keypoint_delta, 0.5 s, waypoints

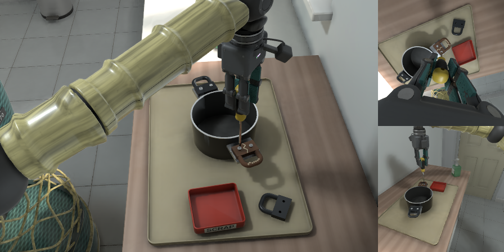R 78 592 624, 0 100 -1, -55 0 -83, 27. Camera 836, -4 73 68, 100 5 0

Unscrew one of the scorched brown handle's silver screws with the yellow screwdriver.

R502500499512499460489500541
